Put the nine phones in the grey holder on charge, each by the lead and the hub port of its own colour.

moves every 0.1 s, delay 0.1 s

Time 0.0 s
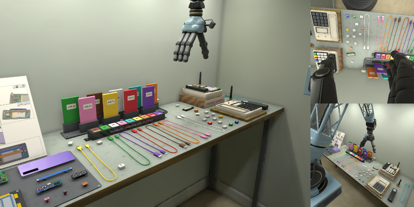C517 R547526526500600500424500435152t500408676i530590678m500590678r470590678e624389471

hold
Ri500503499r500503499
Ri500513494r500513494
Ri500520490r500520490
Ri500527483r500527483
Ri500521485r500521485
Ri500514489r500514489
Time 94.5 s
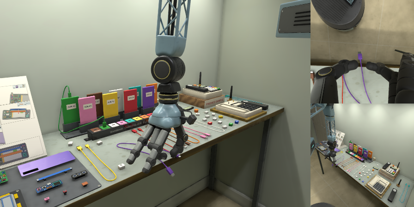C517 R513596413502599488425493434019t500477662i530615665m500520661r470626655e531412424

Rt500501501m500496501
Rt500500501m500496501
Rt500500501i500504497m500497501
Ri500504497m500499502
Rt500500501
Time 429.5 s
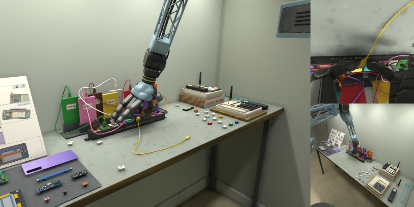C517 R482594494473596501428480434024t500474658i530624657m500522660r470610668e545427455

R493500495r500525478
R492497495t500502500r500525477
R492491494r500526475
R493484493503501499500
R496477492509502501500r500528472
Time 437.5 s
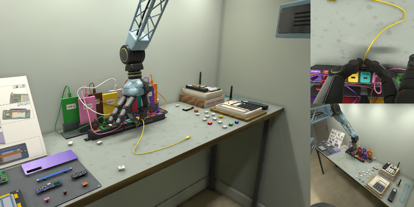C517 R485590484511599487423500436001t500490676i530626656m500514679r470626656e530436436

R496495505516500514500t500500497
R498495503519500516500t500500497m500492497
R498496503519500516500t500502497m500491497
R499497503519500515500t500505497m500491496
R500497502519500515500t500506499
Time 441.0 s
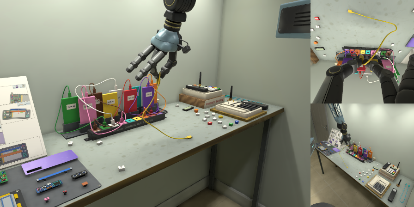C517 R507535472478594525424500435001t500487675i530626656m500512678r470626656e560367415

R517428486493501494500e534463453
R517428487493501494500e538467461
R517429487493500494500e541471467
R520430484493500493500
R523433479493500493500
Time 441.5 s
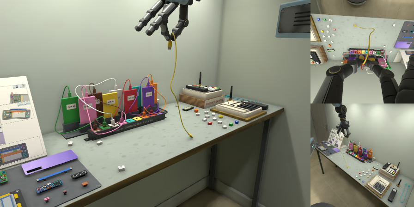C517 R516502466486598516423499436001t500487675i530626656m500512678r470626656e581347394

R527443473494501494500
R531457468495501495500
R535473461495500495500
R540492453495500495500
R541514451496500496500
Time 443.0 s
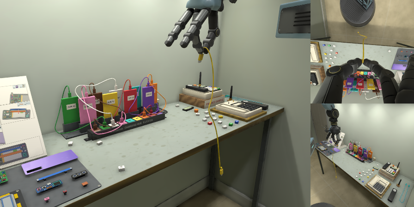C517 R538513440499600501426500433001t500487675i530626656m500512678r470626655e583346394

R456538546502492505500
R456539546502492506500
R457539546502491506500
R457539545503491506500
R457541545503492506500
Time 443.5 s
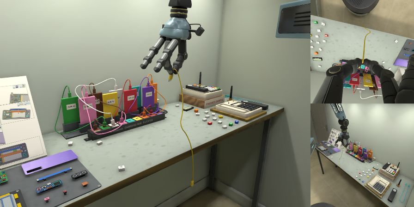C517 R518532461493600502434497425001t500487675i530626656m500512678r470626656e564365418

R458542544502493505500
R459544544502493505500
R461544542502494505500
R463545540502496504500
R468543535
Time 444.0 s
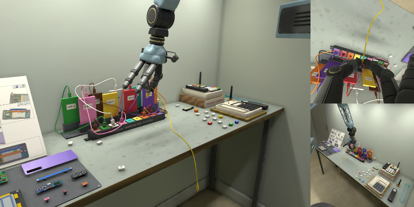C517 R495557485485599503446495416001t500487675i530626656m500512678r470626656e552391440

R475540527501499502500
R482533521e489539513
R488526516
R492517510
R496507505
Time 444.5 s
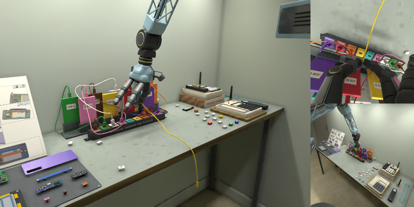C517 R483576498484599504448494415001t500487675i530626656m500512678r470626656e545415449

hold
hold
hold
hold
hold
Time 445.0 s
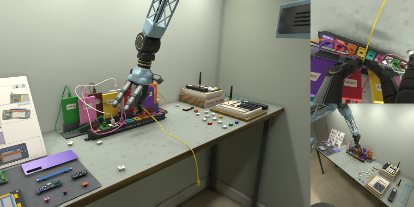C517 R482579500483598504448495415001t500487675i530626656m500512678r470626656e545417450

hold
hold
hold
hold
R504500493500504499500
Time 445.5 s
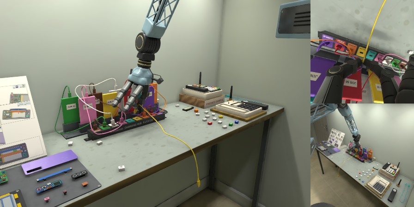C517 R482579500483598504448495415001t500487675i530626656m500512678r470626656e545417450

R508501485501508499500
R511503477501511498500
R513506474501514497500
R510512477502515498500
R506516482503514499500
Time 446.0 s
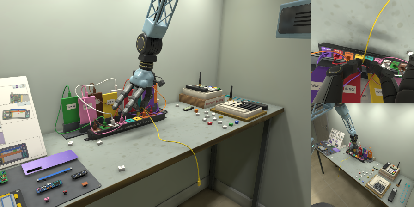C517 R486580492486599508435497424001t500487675i530626656m500512678r470626656e540414442

R502517491505511501500
R499516498507507504500
R497512503512503509500
R495506506516501513500
R496501506518500515500
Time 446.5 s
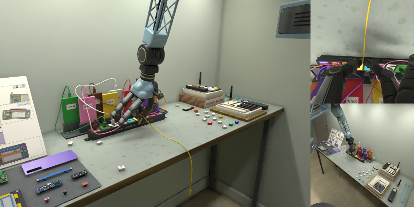C517 R487588488485597518423500436001t500487675i530626656m500512678r470626656e534418435

R496500506518500514500e507506516
R497500504516500513500e504510513
R499499503513500511500e501511508
R500497500508499507500
R500494499
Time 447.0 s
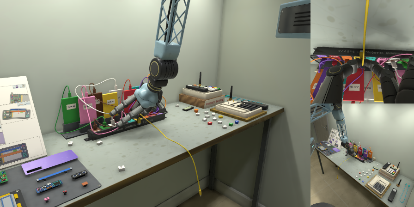C517 R484589491462580546423500437001t500487675i530626656m500512678r470626656e536421440

R501488499499500499500t500504499
R502483498496500496500t500506499
R502482498493500494500
R501484498491500492500m500494497
R500490500493500494500t500502499m500493497
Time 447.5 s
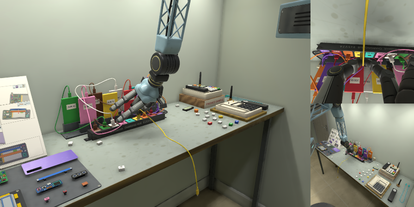C517 R485582490463582544423500436001t500489676i530626656m500513679r470626656e538415438

R499495500t500501499m500491497
hold
R500499501499500500500t500501499m500494497
Rm500496498
R501500500
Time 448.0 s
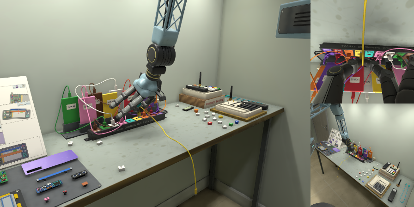C517 R485580490468586539423500436001t500488676i530626656m500512679r470626656e538411436

hold
hold
hold
hold
hold
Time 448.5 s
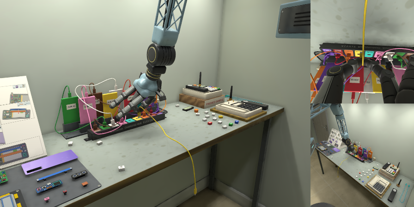C517 R485580490468587538423500436001t500488675i530626656m500512678r470626656e538411437

hold
hold
hold
R498499505498503500500
R497498511496505501500
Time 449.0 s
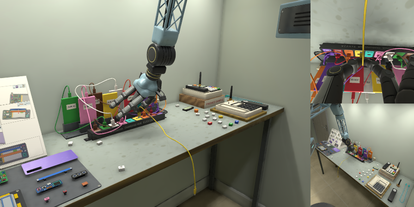C517 R485580490468587538423500436001t500488675i530626656m500512678r470626656e538411437

R496498514495506501500
R497499515494506501500
R496499513494506501500
R497499513495506501500
R498500508
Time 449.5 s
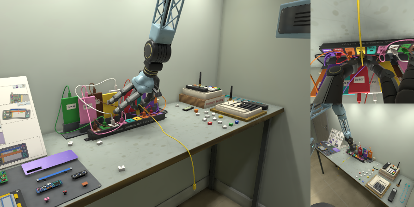C517 R483579496470589534417493445001t500488675i530626656m500512678r470626656e540412440

R499500503499501500500
hold
hold
hold
hold
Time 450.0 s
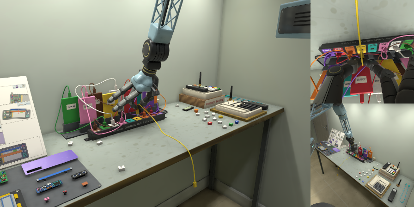C517 R482579498471590532415492447001t500488675i530626656m500512678r470626656e540413441

hold
R501499500
hold
hold
hold
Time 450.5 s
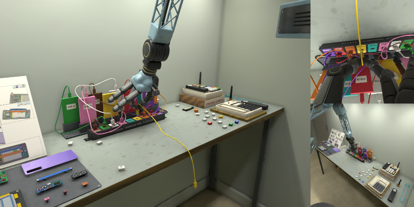C517 R482579499471590532415492447001t500488675i530626656m500512678r470626656e540412441

R500503500500503501500
R500505500500506502500
R500506500500507502500
R500505500500506502500
R500503500
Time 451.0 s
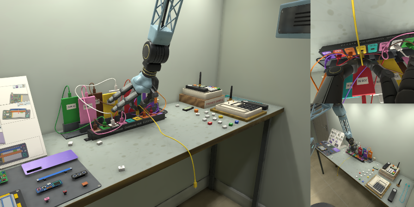C517 R482581499472590534412490453001t500488675i530626656m500512678r470626656e539414440

R500501500500501501500
hold
hold
hold
hold
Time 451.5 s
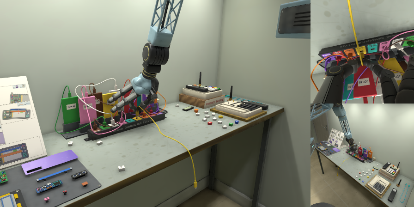C517 R482582499471589535411489456001t500488675i530626656m500512678r470626656e539415440

R500502501499501500500
R499503501498502499500
R499503502
R499502501
R500503501
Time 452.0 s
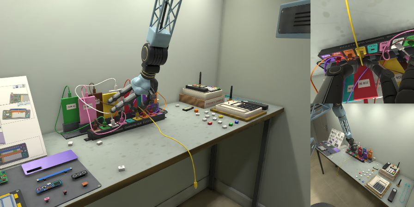C517 R482583499473590534410489457001t500488675i530626656m500512678r470626656e537416439

R500503501
R500504500t500503499m500494497
R500504500t500505499m500491497
R500504500t500506498m500491496
Rt500507498
